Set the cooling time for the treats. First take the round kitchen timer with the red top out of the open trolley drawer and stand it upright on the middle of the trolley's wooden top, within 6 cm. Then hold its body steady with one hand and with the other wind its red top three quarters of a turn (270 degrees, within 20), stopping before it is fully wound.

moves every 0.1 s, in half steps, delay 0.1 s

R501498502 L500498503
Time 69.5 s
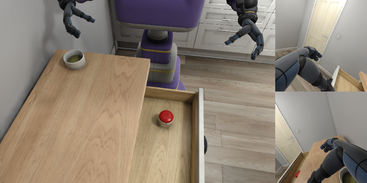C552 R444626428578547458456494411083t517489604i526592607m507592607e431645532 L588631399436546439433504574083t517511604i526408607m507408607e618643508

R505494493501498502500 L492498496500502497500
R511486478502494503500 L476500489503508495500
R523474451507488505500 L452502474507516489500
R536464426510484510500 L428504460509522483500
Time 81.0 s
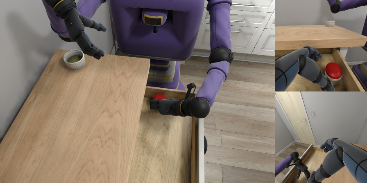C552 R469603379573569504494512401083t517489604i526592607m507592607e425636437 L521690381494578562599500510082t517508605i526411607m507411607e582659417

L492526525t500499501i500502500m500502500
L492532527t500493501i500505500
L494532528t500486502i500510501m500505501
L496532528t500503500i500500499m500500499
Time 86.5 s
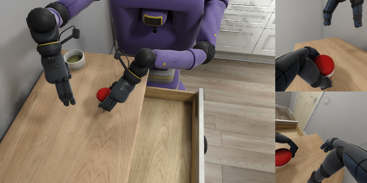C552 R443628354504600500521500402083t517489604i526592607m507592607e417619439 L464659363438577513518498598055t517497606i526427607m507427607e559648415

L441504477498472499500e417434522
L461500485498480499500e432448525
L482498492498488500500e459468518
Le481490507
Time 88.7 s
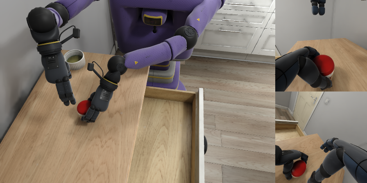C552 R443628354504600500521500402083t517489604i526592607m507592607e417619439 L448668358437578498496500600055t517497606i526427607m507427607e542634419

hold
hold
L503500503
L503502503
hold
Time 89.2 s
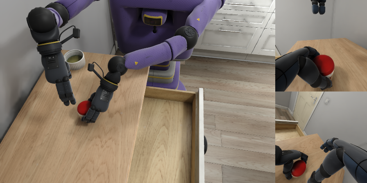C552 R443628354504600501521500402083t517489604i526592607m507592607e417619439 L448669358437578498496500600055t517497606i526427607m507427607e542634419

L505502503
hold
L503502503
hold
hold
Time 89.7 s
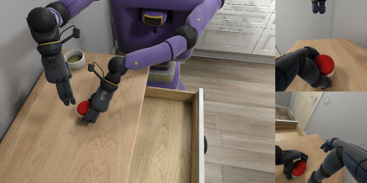C552 R443628354504600500521500402083t517489604i526592607m507592607e417619439 L448669358437578498496500600055t517497606i526427607m507427607e542634419

L503498503t499479499i500516497m500509499e496492501
Rt500507502i500495501m500497501 L503496503t500493500i500505499m500503499e498488499
Rt500502501i500497500m500497500 Lt500501500i500499500m500499500
Rt500510502i500493501m500496500 L503496503t500503500i500497500m500497500
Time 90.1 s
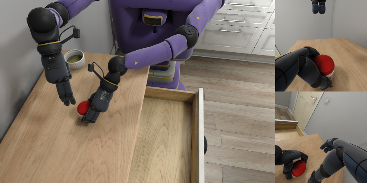C552 R443628354504600501521500402082t517492605i526590607m507590607e417619439 L448669358437578498496500600056t517498606i526426607m507426607e542632419

Rt500499500i500500499m500500499 Lt500504500i500495500m500495500
Lt500511499i500485500m500485500
R505506505500504502500 L505496505499496504500t500508499i500488500m500488500
R510518506499508502500 L505498505498490509500t500504500i500493500m500493500
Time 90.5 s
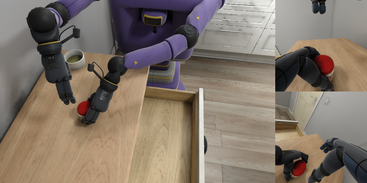C552 R443628354504600501521500402079t517494606i526588606m507588606e417619439 L448669358437578498496500600069t517504606i526419607m507419607e542632419

R514534507499512502500 L508500506497484515500e511510495
R519546510501516504500 L508500506497478521500
R521552511501518504500 L508500506494472526500t499499500
R519552510499518504500 L507502511492470529500
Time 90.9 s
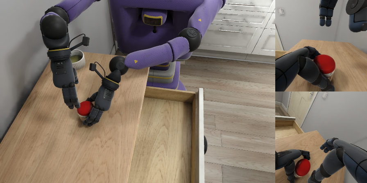C552 R446635355502600500512500401082t517492605i526589606m507589606e416624440 L449669358430571489485500599080t517508605i526412607m507412607e545635417

R514550507499516502500 L507502511491470529500
R510544506500514502500 L506502509491472529500
R505538505500512502500 L506502509490472527500
R503534503500510500500 L506500509489474523500
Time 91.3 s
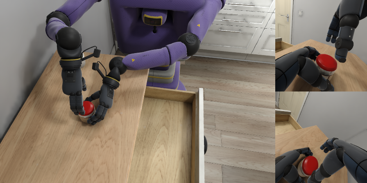C552 R448647356499600500498500400082t517492605i526589606m507589606e415630442 L450670359422552466460500592080t516507605i526412607m507412607e546642419

R503524503500508500500 L504498507490482517500
R503514503500506500500 L503498505493488512500
R502504501 L503498503
R502500501
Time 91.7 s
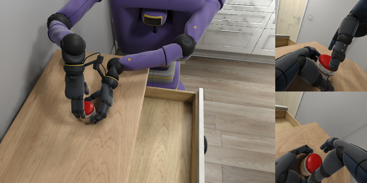C552 R449653356500600500493500400082t517492605i526589606m507589606e415633442 L450670360422541453449501586080t516507605i526412607m507412607e543646423

hold
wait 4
L502498500
hold
hold
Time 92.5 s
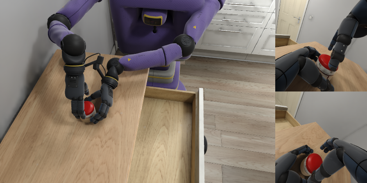C552 R449653356500600500493500400082t517492605i526589606m507589606e415633442 L450670360422541453449501586080t516507605i526412607m507412607e542646423

L504496501
hold
R502500501t500504501i500497501m500498501 Lt500493501i500504500m500504500
R502504501t500510502i500493501m500496501 L504498499
R503512503t500504501i500497501m500498501
R503518503t500509501i500493500m500497500 Lt500497500i500504500m500504500
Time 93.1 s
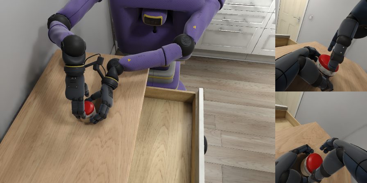C552 R449653356500600500493500400076t517496606i526587607m507587607e415633442 L450670359422541453449501586072t516502606i526415607m507415607e542646423

R503518503t499500500i500499500m500500499 Lt500497500i500504500m500504500
R503514503t500507501i500494500m500497500 Li500504500m500504500
R503506503t500499500i500498500m500499500 Lt500497500i500504500m500504500
Rt500506500i500494500m500497500 Li500504500m500504500
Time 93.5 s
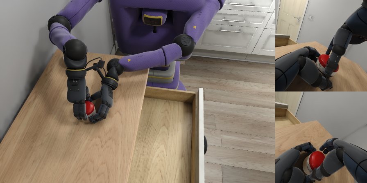C552 R449658356500600500493500400065t517502607i526583607m507583607e414635443 L450670359422541453449501586063t516499606i526420607m507420607e542646423

R502498501t500494498i500502499m500502499 Lt500502500i500504500m500504500
Li500504500m500504500
Ri500503500m500503500 Li500499500m500504500
Lt500502500m500505500
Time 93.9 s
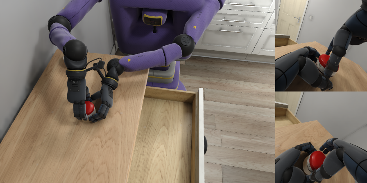C552 R449658356500600500493500400070t517498606i526583606m507583606e414636443 L450670359422541453449501586060t516500606i526424607m507424607e542646423

Rt500505500i500494500m500494500
Rt500506500i500495500m500495500 Lt501502500
Rt500506500i500495500m500495500
Rt500506500i500495500m500495500
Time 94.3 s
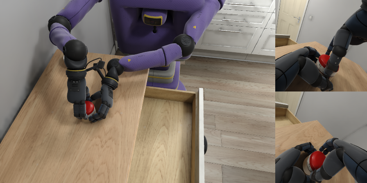C552 R449658356500600500493500400062t517502605i526579606m507579606e414636443 L450670359422541453449501586062t517502606i526424607m507424607e542646423

Rt500506500i500495500m500495500 Lt500501500m500501500
Rt500501500i500495500m500495500 Lt500494501i500504500m500502500
Ri500499500m500501500 Lt500486501i500510498m500505499
Rt500508501i500496500m500498500 Lt500480501i500514498m500507499
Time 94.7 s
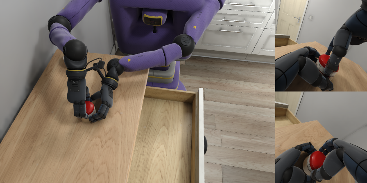C552 R449658356500600500493500400057t517503605i526576607m507576607e414636443 L450670359422541453449501586060t517500606i526425607m507425607e542646423

Rt501517500i500491499m500496500
Rt501522498i500486498m500493499 Lt501483499i500513498m500507499
Rt501521498
Rt501521498i500486498m500493499
R502498501500502500500
R502498501500518500500
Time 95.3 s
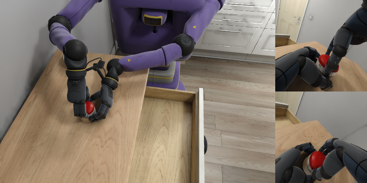C552 R449658356500600500493500400053t517505606i526574606m507574606e414636443 L450671359422541453449500586056t517498606i526426606m507426606e542646423

R502498501498538500500e520506487
R502498501498560500500
R502498501500576500500
R502498501500582500500t501518499i500488499m500494500e543462467
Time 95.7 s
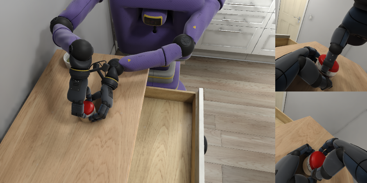C552 R449658356500600500467500406053t517505606i526574606m507574606e418636441 L450671359422541453449501586056t517498606i526426606m507426606e542646423

R502498501500584502500t501516499i500490499m500495500e545440466
R502498501500584502500e556436466
R502498501499584502500e568442467
R501498504499582502500e579450469
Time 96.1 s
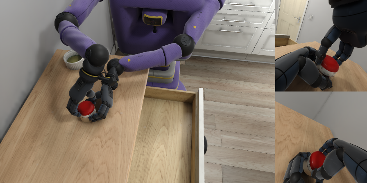C552 R449658356500600500418501442054t516505606i526575607m507575607e427626434 L450671359422541453449500586056t517498606i526426606m507426606e542646423

R500498502500578500500
R500496502500566500500t502511500i500493500m500497500
R502496501499550502500t502507500i500496500m500498500
R501498504499530502500
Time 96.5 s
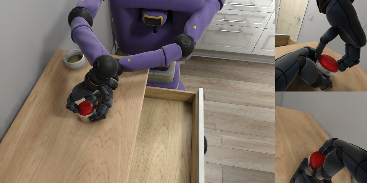C552 R449658356500600500400500496054t515505606i526575607m507575607e445619429 L450670359422541453449500586056t517498606i526426606m507426606e542646423

hold
Rt503507500
hold
Rt502506500m500498500
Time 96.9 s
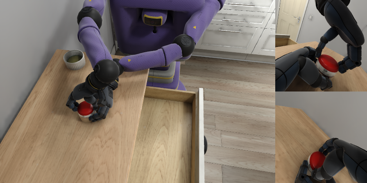C552 R449658356500600500400500509055t516505606i526575607m507575607e451618428 L450670359422541453449500586056t517498606i526426606m507426606e542646423

Rt501503500i500498500m500499500
Rt500499500i500501500m500501500
Rt500497500i500503500m500503500
Rt500496500i500505500m500505500
Rt501494500i500505500m500506500
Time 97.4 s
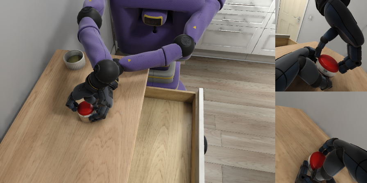C552 R449658356499600500400499509059t516503605i526577607m507577607e451618428 L450670359422541453449500586056t516498606i526426606m507426606e542646423

R503496505t501496500
Rm500502500
hold
R501494506
R501488504
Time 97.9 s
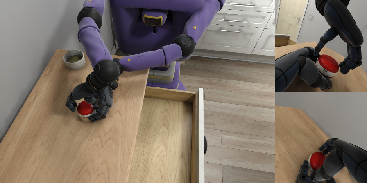C552 R449658356499600500400499509067t516499606i526582607m507582607e452618428 L450670359422541453449501586056t516498606i526427606m507427606e542646423

R501488504500486498500
R501494506500466500500
R498500507500448500500
R501498504500434500500 Lt503483500
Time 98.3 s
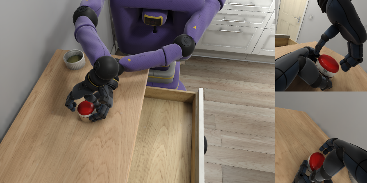C552 R449657356500600500400500497068t516498606i526582607m507582607e445618429 L450670359422541453449501586056t516498606i526427606m507427606e542646423

R501498504502424500500
R501496504502418500500
R501496504500418498500
R502496501500418498500
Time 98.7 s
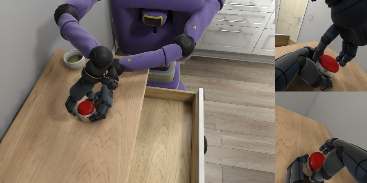C552 R449657356499600500413499451068t516498606i526582607m507582607e427618434 L450670359422541453449501586056t517498606i526427606m507427606e543646423

R502498501501418498500
R503498503501418498500
R501500504500428500500
R500504502500444500500
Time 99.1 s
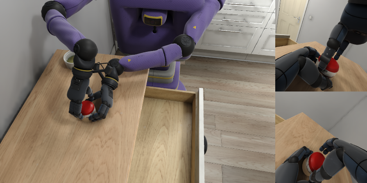C552 R449657356500600500465500406068t516498606i526582607m507582607e413619442 L450670359422541453449501586056t517498606i526427606m507427606e542646423

R502506501500464500500
hold
hold
Rt500502500m500499500
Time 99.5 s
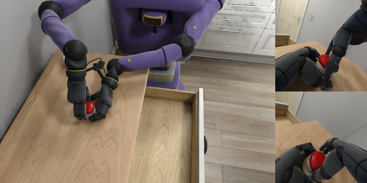C552 R449658356500600500493500400068t516498606i526582607m507582607e410620444 L450671359422541453449501586056t517498606i526427606m507427606e542646423

R500496502500500500500t500505500i500496500m500496500
Rt500505500
Rt500505500i500496500m500496500
Rt501500500i500496500m500496500
Rt500499500i500496500m500496500
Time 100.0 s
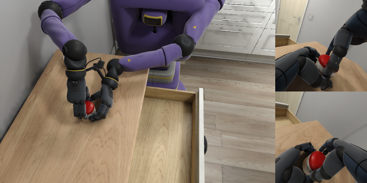C552 R449658356500600500493500400061t517502606i526578607m507578607e410620444 L450671359422541453449501586056t517498606i526427606m507427606e542646423

Ri500495500m500495500
Ri500495500m500495500
Rt500502501i500500499m500500499
Rt500510500i500496499m500499499
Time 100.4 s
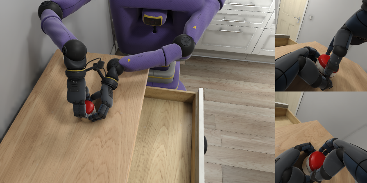C552 R448658356500600500493500400057t517501605i526574607m507574607e410620444 L450670359422541453449501586056t517498606i526427606m507427606e542646423

Rt501518500i500491499m500496500
Rt501521499i500487499m500493500
Ri500487498
Rt501520499i500486498m500492499
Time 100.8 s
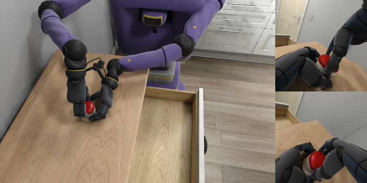C552 R449658356500600500493500400054t517504606i526574607m507574607e410620444 L450671359422541453449501586056t517498606i526427606m507427606e542646423

hold
R503498503500512500500
R503498503500530500500
R502498501500550500500
R504498501498570500500
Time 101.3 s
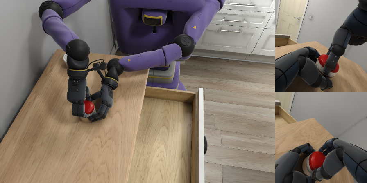C552 R448658356500600500478500402053t516504606i526573607m507573607e411620443 L450670359422541453449501586056t517498606i526427606m507427606e542646423

R504498501499580502500
R502498501500584502500
R502498501500584500500
R503498503499584502500
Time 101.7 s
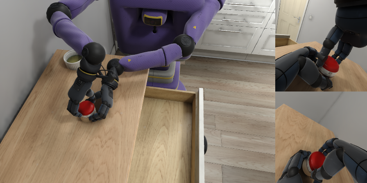C552 R449658356500600500432500426053t516504606i526573607m507573607e421618437 L450671359422541453449501586056t517498606i526427606m507427606e542646423

R503496503499582502500
R504496501500578500500
R504498501500570500500t503518499i500488498m500494499
R504498501500558502500t504512500i500492499m500496500
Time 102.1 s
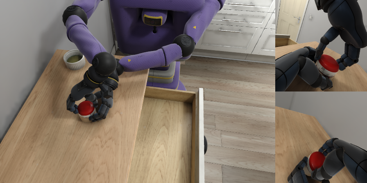C552 R449658356500600500401500485053t515504606i526573607m507573607e437618430 L450671359422541453448501586056t517498606i526427606m507427606e542646423

R503498503500540502500t504507500i500495500m500497500
R503498503498518500500
hold
R501498504t503506500 Lt501483500
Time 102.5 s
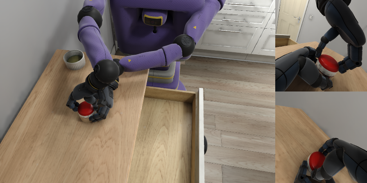C552 R449658356500600500400500509054t516504606i526574607m507574607e452617428 L451671359422541453448500586056t518498606i526427606m507427606e542646423

hold
Rt502503501i500497500m500498500
Rt500501500i500499500m500500499
Rt500498500i500502500m500502500
Rt500496500i500504500m500504500
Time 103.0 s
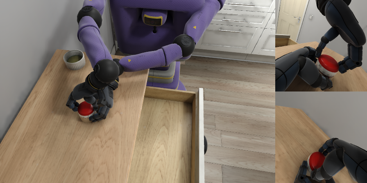C552 R449658356500600500400500509055t516503606i526574607m507574607e452617428 L450670359422541453448500586056t517498606i526427606m507427606e542646423

Rt500494500i500507500m500508500
Rt500497500i500506500m500508500
hold
Rt501500500m500502500
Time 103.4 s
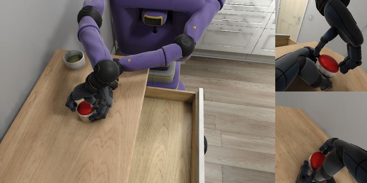C552 R449658356500600500400500509067t516498606i526581607m507581607e452617428 L450670359422541453449501586056t517498606i526427606m507427606e542646423

R501496506m500500499
R501490506
R501488506500492500500
R501492506500474500500
R499496506500456500500
